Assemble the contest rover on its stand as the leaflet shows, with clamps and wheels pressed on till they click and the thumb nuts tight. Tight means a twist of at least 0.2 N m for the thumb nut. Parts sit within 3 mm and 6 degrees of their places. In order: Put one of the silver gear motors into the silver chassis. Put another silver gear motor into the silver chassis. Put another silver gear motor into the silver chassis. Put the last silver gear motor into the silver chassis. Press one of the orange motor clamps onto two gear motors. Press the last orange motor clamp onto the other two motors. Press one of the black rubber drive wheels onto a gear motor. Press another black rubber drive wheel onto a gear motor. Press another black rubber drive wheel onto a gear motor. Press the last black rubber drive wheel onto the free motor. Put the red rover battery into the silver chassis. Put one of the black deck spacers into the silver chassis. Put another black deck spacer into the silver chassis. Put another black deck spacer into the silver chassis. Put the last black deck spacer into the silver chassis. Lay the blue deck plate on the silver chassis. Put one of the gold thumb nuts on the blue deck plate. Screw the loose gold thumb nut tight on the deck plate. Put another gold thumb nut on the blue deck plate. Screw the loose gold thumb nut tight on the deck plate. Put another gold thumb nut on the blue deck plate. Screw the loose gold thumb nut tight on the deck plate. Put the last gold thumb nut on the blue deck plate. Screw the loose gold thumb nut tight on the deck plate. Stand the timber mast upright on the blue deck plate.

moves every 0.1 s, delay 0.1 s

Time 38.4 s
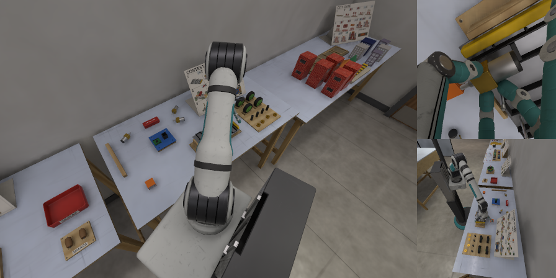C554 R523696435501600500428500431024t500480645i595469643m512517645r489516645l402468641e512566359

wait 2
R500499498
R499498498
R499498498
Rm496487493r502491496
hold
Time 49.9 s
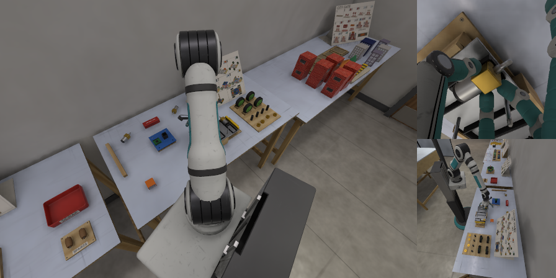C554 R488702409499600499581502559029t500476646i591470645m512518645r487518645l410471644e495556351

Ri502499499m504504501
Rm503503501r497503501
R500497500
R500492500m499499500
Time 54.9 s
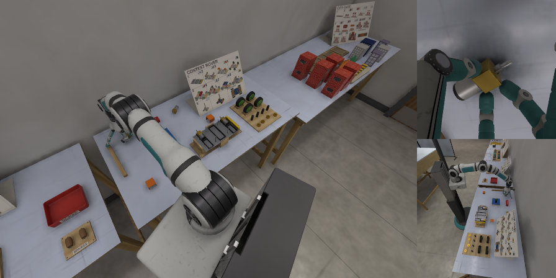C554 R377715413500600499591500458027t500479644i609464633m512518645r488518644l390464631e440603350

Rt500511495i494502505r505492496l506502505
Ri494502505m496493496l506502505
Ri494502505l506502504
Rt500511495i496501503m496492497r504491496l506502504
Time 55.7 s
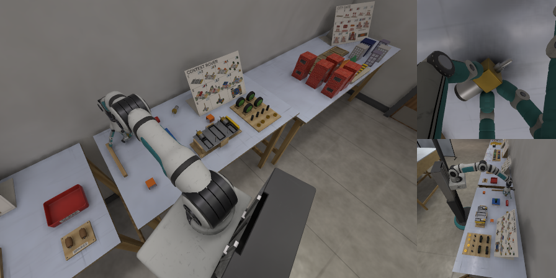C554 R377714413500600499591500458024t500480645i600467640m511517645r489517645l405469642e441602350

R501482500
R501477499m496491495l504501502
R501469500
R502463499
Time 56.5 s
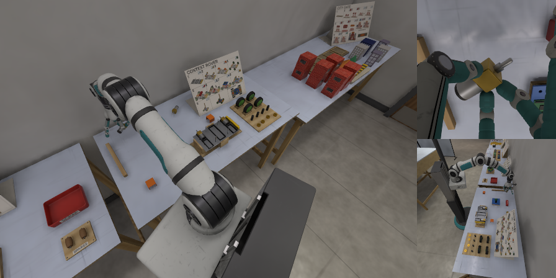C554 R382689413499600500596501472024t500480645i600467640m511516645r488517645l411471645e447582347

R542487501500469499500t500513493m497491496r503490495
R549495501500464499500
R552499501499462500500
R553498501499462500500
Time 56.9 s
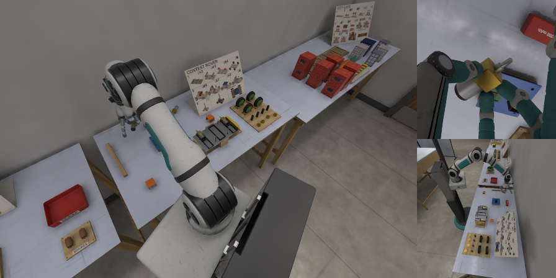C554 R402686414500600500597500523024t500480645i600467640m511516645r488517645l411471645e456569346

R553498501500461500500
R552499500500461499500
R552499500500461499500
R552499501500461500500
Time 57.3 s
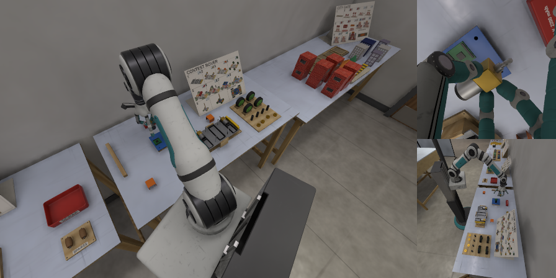C554 R425686414500600500568500573024t500480645i600467640m511516645r488517645l411471645e467561346

R553499501500461500500
R553499501500461499500
R552499500500461499500
R551499500500461499500m498491496r503489495
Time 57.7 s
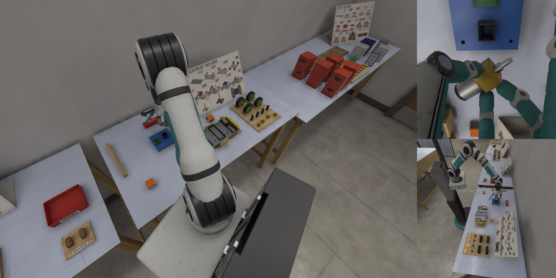C554 R448686415500600500516500599024t500480645i600467640m511516645r488517645l411471645e477555345

R552499500500461499500
R552498501500461499500
R552499501500461500500
R552499501500461500500
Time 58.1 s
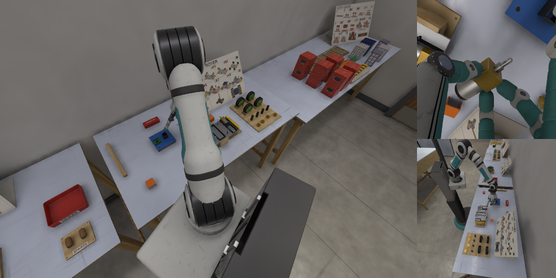C554 R470686416500600500458500591024t500480645i600467640m512516645r488516645l411471645e488552345

R552499500500461499500
R552499500501461499500
R552499500501461499500
R552498500500460499500
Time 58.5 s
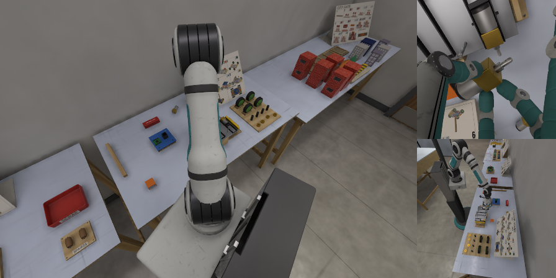C554 R493686417500600501414499552024t500480645i600467640m512516645r488516645l411471645e498550345

R552498500500460500500
R552499500500461500500
R552499500501461499500
R551499500501461499500
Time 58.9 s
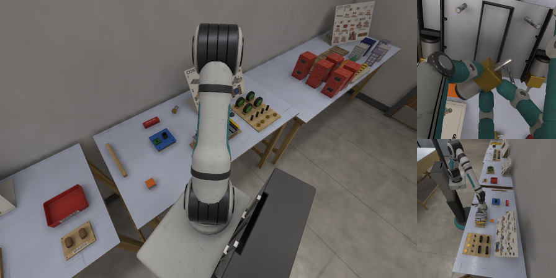C554 R516686417499600501400499495024t500480645i600467640m512516645r488516645l411471645e508551345

R549502500500463499500
R544506500500467499500
R533514500501475500500
R520521499501484500500
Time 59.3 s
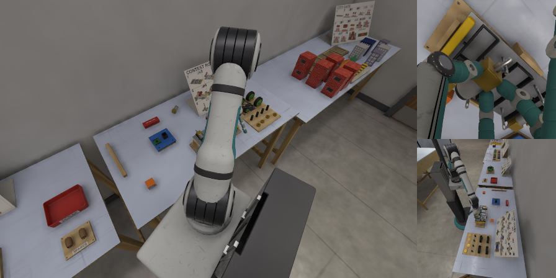C554 R534690418498600501414499449024t500480645i600467640m512516645r488516645l411471645e517555348

R509522499500492499500
R502517499
R500508499
hold
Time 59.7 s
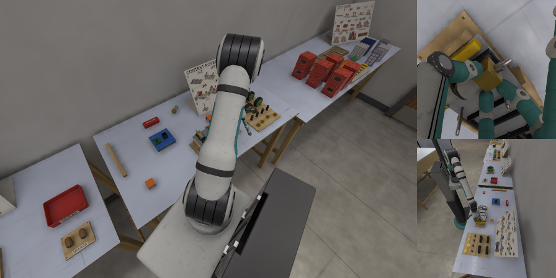C554 R537698417499600501418499443024t500480645i600467640m512516645r488516645l411471645e519559351

Rt500514492m499491496r502489495
hold
hold
hold
R499499499
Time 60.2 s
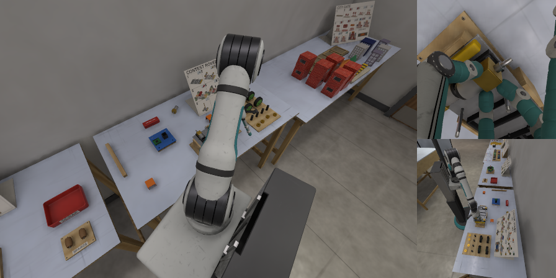C554 R537697418499600501418500443024t500480645i600467640m512516645r488516645l411471645e519559351

R498499499
hold
hold
hold
R500503499502501501500
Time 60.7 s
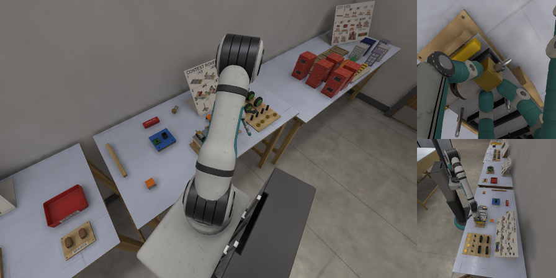C554 R536698418499600501418500443024t500480645i600467640m512516645r488516645l411471645e519559352

R500507498503501502500
R499509498
R499508499
R499505499
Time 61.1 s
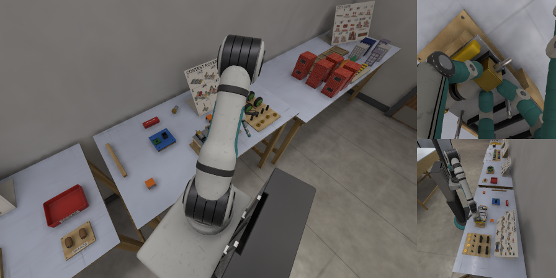C554 R536701417497600503418500443024t500480645i600467640m512516645r488516645l411471645e520560353

hold
hold
R500500499t500507496m499496498r501494497
Rt500501500m500499500r501500500
Rt500499500m501500500r500501500
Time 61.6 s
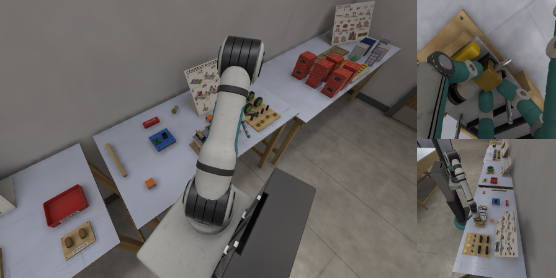C554 R536702418497600503418500443025t500480645i600467640m512516645r487516645l411471645e520561353

Rm501500500r499501500
Rt500499500m501501500
hold
R500496499
R500492499
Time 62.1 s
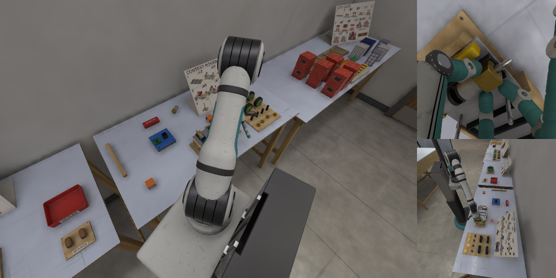C554 R536702417497600503418500443028t500478645i600467640m513518645r486518645l411471645e520560353

R500486499t500500499
R499480499
R499479499t500498501i506498495m501501501r499502501l489497494
R500481499t500497502i506498496m502502501r499503501l484495491
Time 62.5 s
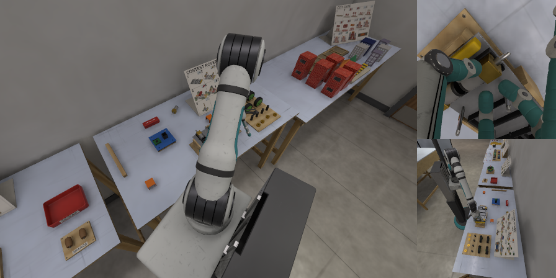C554 R536695417498600503418500443029t500478645i600467640m513518645r486518645l410470645e519556349

R500485499i510497492l484495490
R500489499t500498501r499502501l488496491
R500493500i506498495m501501500l492498493
Ri504499496l494498495
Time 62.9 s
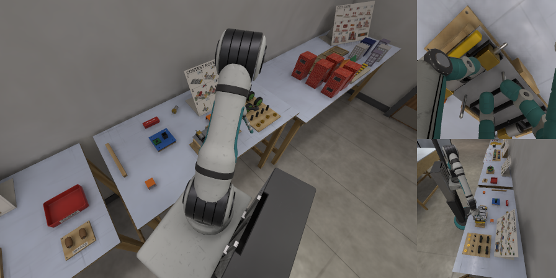C554 R536690418497600503418500443034t500475647i610464632m515520646r485520646l392465634e518554347

Rm500501500
Rl498499498
Ri504499496
Ri504499496 B500498496
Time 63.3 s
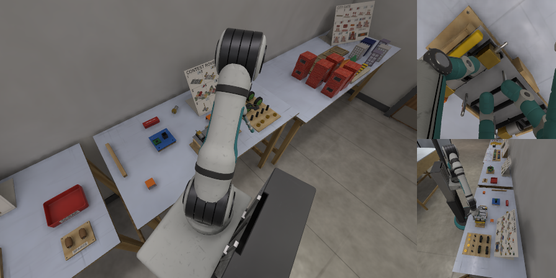C554 R536689418497600503418500443035t500474647i610464632m515521646r485521647l388463630e518554347

Rl498499498 B499491483
R500499499l497499497 B497482466
B495474451
Rl499500499 B494468441
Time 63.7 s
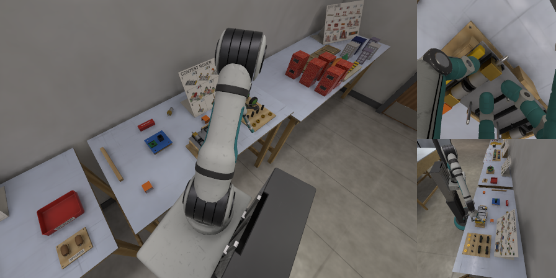C554 R537689418498600503418500443035t500474647i610464632m515521646r485521647l388463630e522554349

Rl498500499 B494466436
B494467437
Rl499500499 B495471444
B496478457
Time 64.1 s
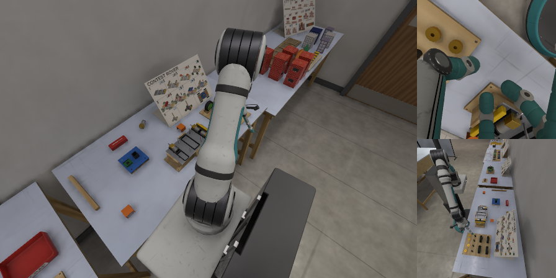C554 R536690417497600503418500443035t500474647i610464632m515521646r485521647l388464629e520554347

B497486473
hold
hold
hold
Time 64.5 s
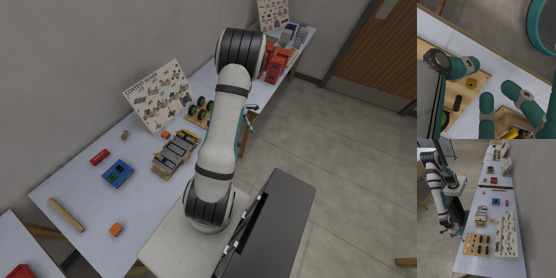C554 R536689417497600503418500443035t500474647i610464632m515521646r485521647l387464629e517554346

hold
hold
hold
hold
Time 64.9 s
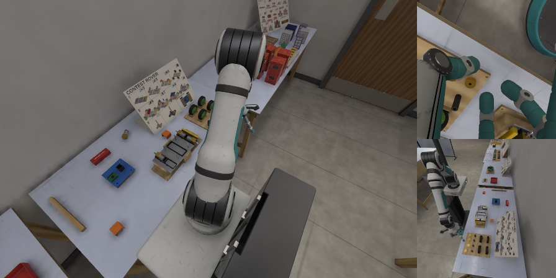C554 R536689418497600503418500443035t500474647i610464632m515521646r485521647l387464629e518554347

hold
R491497499500506500500t500498500m502502500r498502500
R481494499500513500500t500496500m503503500r497504500
R468492498500520500500
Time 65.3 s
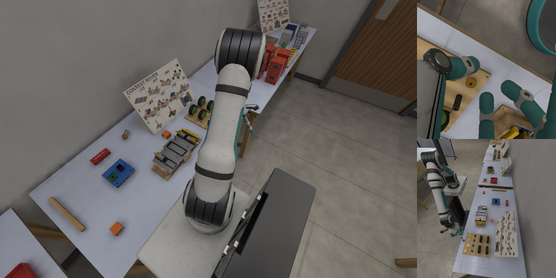C554 R534689418498600503414500449037t500473647i610464632m516522646r484521647l387464629e516553346

R458491497500526500500
R450493498500531500500
R447496498499535500500
R446498498499536500500
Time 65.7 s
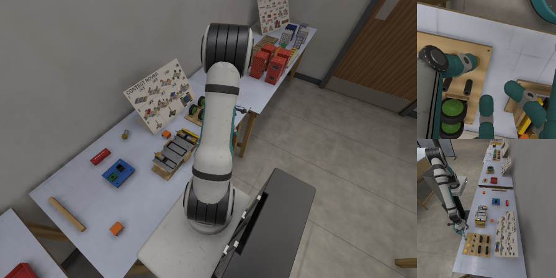C554 R515686417500600504401500488044t500470647i610464632m518524646r482524647l387464629e506550344

R445499498500536501500
R444499498500536501500
R444499497499537501500
R443499497499538501500
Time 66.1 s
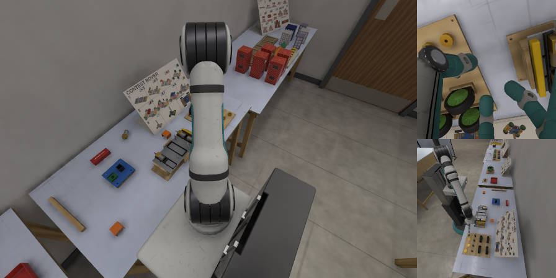C554 R491686416501600503409500542044t500470647i610464632m518524646r482524647l387464629e495550344

R443499497500538501500
R444499498500537501500
R444499498500537501500
R444499497500538501500
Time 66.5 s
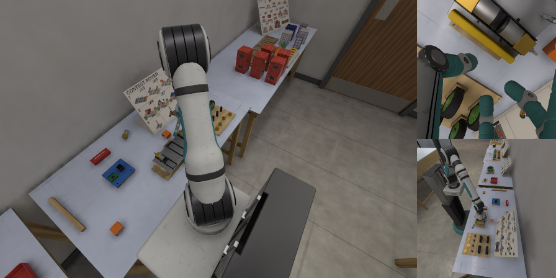C554 R466686416502600501446500584044t500470647i610464632m518524646r482524647l387464629e484552345

R444499497500538501500
R444499498500538501500
R444499498500537501500
R444499498500537501500
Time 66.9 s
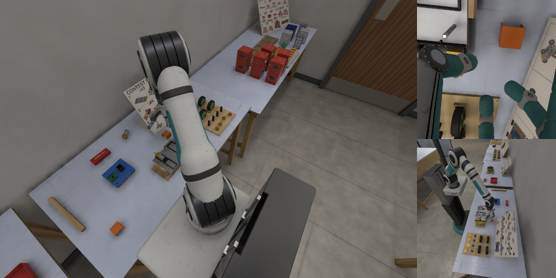C554 R441686415503600500500500600044t500470647i610464632m518524646r482524647l387464629e472557345

R444499497500538501500
R444499497501538501500
R444499498501537501500
R444499498501537502500
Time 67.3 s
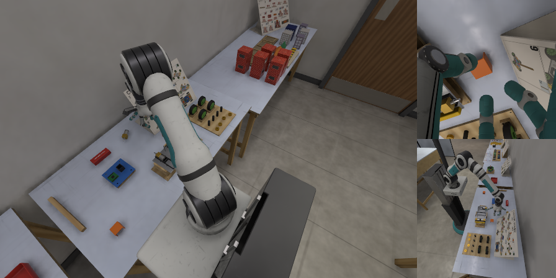C554 R416686414502600499554499584044t500470647i610464632m518524646r482524647l387464629e461565346

R444500498501537502500
R448505497500535501500
R452511497500533501500
R458521498501529501500
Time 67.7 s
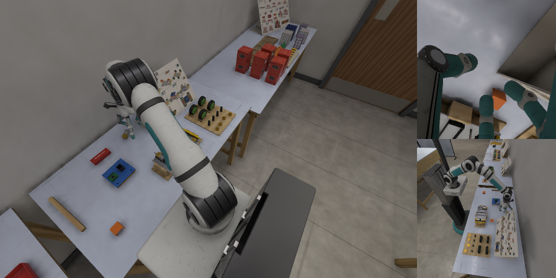C554 R392687413501600499590500544044t500470647i610464632m518524646r482524647l387464629e450577347

R464530499501524501500
R472537499500519501500
R479538499501515501500
R486532499501511501500
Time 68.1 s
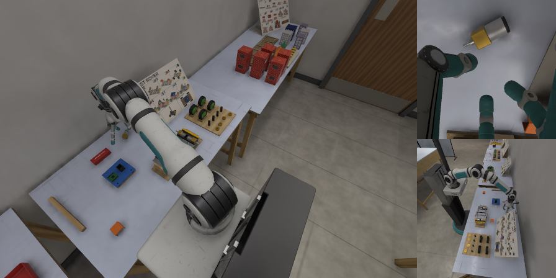C554 R377701412501600499599500511044t500470647i610464632m518524646r482524647l387464629e441595348

R491522500501507501500
R496511500
R499503500500501500500
hold
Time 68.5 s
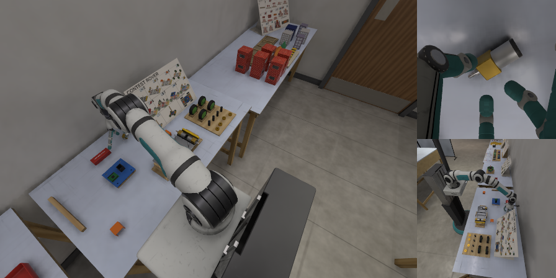C554 R373710412500600500600500502044t500470647i610464632m518524646r482524647l387464629e440602349

hold
hold
hold
R502498499
R503498500
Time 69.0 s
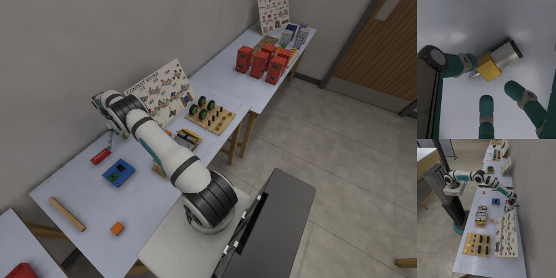C554 R373710412500600500600500501044t500470647i610464632m518524646r482524647l387464629e439602349

hold
hold
hold
R501505500t500502500i503499497m498499500r502498500
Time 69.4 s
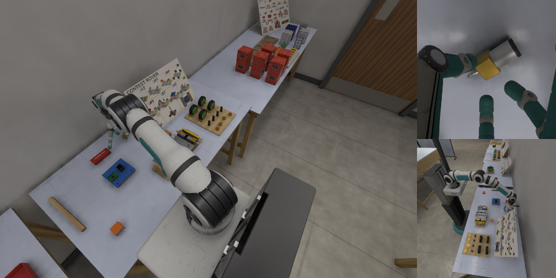C554 R374710413500600500600500501044t500470647i610464632m518524646r482524647l387464629e440602349

R501511501500500501500t500504499i502499498m498498499r502498499l501500501
R501514501t500502500m499500500r501499500l500499500
R501512501t500503500m498497500r502497500
R501507500t500503499m499499499r501498499l501500500
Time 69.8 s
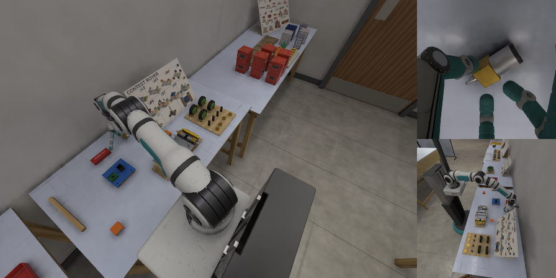C554 R374715413500600499600500501040t500473646i610464632m516523646r484523646l387463629e439607350

Rt500509496i499500500m496494497r505493497l503501502
Rt500501500i502499498m499499500r501499500l499500499
Rt500499501m501500501l498500499
Rt500503499i502499498m499498500r501498499l502501502
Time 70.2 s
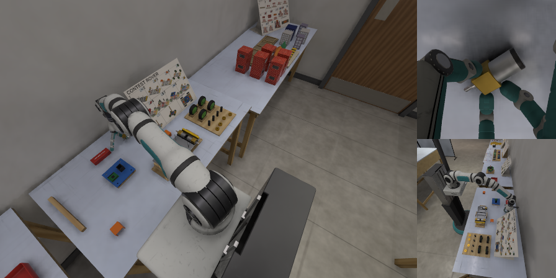C554 R374716413500600500600500501031t500478645i609464633m514520645r486519645l388463630e439607350

Rt500512495i498501502m494492496r506492496l506502505
Rt500514493i494502505m492490494r507489494l506502505
Rt500498501i504499497m501501501r499501501l497499497
Rt500503499i503499497m500497500r501497499l499500499
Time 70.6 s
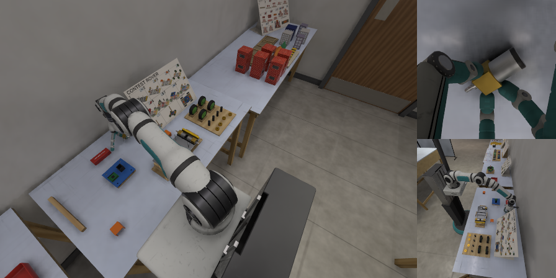C554 R374716413500600500600500501025t500481644i606465635m511518644r488518645l393465634e439607350

Rt500509495i500501500m498493497r504492496l504502503
Rt500512493i494502505m495491495r505490494l506502505
Rt500513493m495491495r505489495l506502505
Ri494502505r505490495l506502504
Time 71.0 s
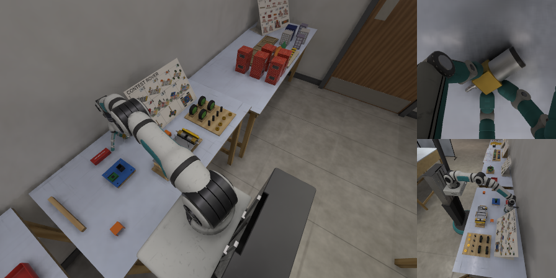C554 R374716413500600500600500501025t500481644i606466635m512517644r488518644l395466635e439607350

Ri494502504l506502504
Ri494502504m496491496l507502504
Ri495502503r504490495l507502504
R501498499i494502503l507502504
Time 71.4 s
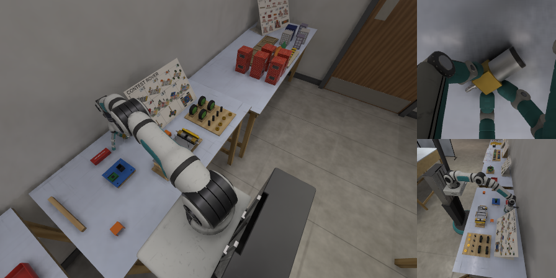C554 R374716413500600500600500501025t500481644i599468640m512517645r488518645l402468640e439607350

R501494499
R501488499i494502503r504489495l505501503
R501482500i494502503m497491496l504501502
R501477498
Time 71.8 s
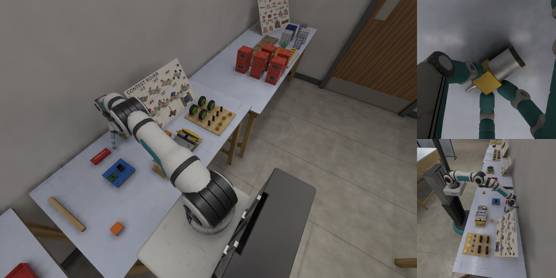C554 R374713413500600500600500501025t500481645i593470643m512517645r488517645l409470644e440604349

R501476485500498500500
R500475471500496500500
R500472459500495500500
R500468454500494500500
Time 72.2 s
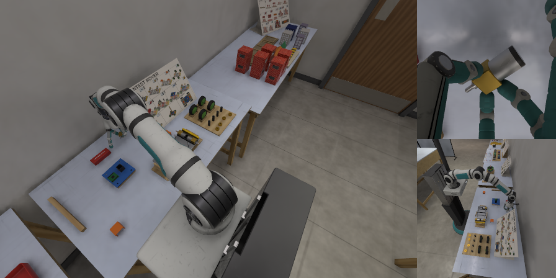C554 R373703405499600500600501505025t500480645i589471645m512517645r488517645l410471645e440587343

R499466451500493499500
R499467452500493499500
R500470455499494500500
R500473461499495500500r503489495
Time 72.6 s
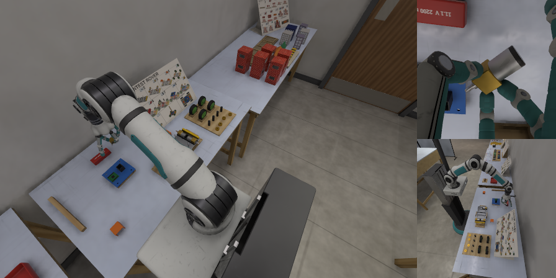C554 R373689384500600501599500515025t500480645i589471645m512517645r488517645l410471645e443569331

R500480471499496500500
R500486480499497499500
R501493491
R501497498
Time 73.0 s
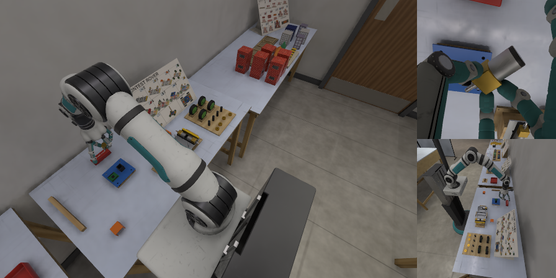C554 R372681372500600500598500521025t500480645i589471645m512517645r488517645l410471645e444563326

hold
hold
hold
B497494500
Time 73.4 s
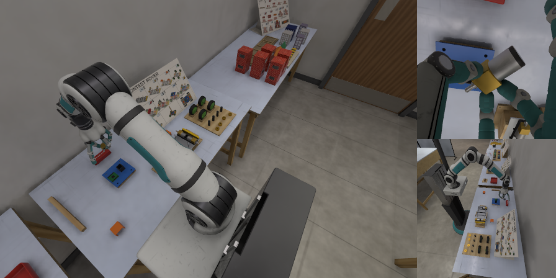C554 R372681372500600500598500521025t500480645i589471645m512517645r488517645l410471645e444563326

B493482499
R504498501500500501500m498491496r502489495 B489470499
B485460499
B482453498
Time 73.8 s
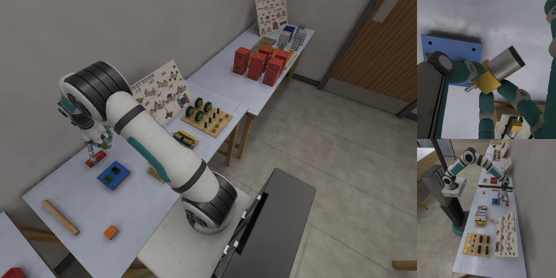C554 R374681373500600500598500521025t500480645i589471645m512517645r488517645l410471645e446562327

B480448498
B480447499
Rm495489494r507496497 B480450499
B482456498
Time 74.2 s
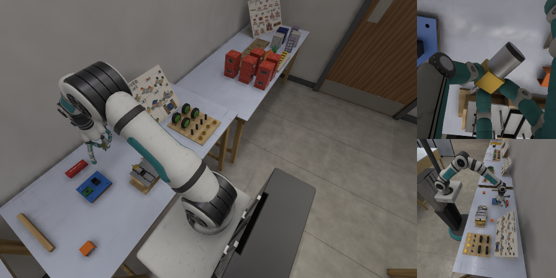C554 R372681372500600499598500521023t500482644i589471645m514517646r487513644l410471645e444562326

B486463498
Rm492489493 B490473499
B495486500
hold
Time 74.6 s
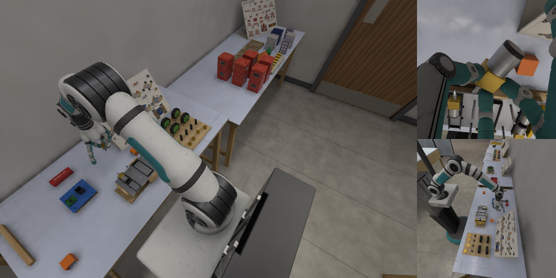C554 R372681372500600499598501521023t500483644i589471645m515517646r489514644l410471645e443563325

Rt500510495m491490493r506495496
hold
hold
hold
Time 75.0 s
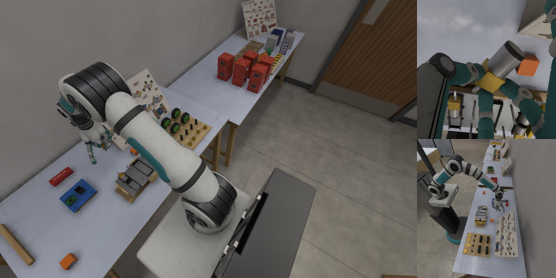C554 R373681372500600500598500521022t500483644i589471645m515517646r489514644l410471645e445562326

hold
hold
hold
R507499494500497500500m491489493
R514498487500494500500
